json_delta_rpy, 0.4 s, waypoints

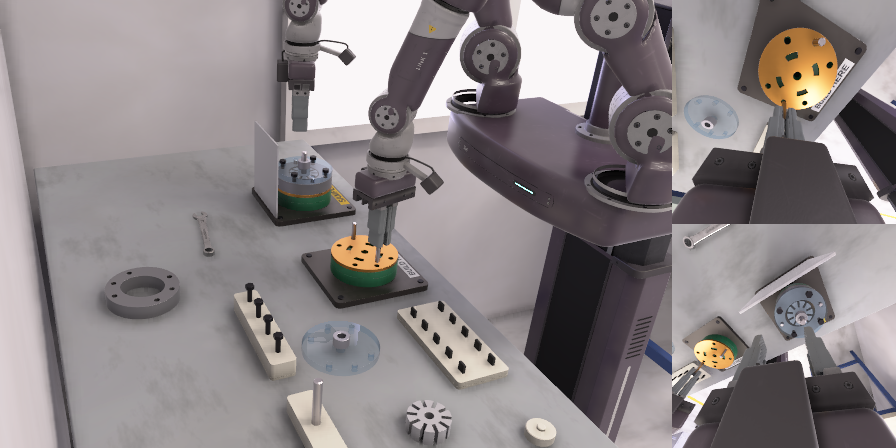R 348 -379 1053, 0 0 -100, -33 -94 0, 56. L 324 -61 953, 1 0 -100, -97 -25 -1, 7. Base. Camera 839 833 1527, -38 -79 -47, -91 41 6

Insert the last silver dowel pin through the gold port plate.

{"right": {"position": {"x": 0.2, "y": 0.0, "z": -0.1}, "rotation": {"roll": 0.0, "pitch": -0.1, "yaw": 0.0}}, "left": {"position": {"x": 0.6, "y": 1.0, "z": -6.4}, "rotation": {"roll": 0.0, "pitch": 0.0, "yaw": 0.4}, "grip": 0.00}, "base": {"forward": -0.1, "left": 0.0, "turn_left": 0.0}}
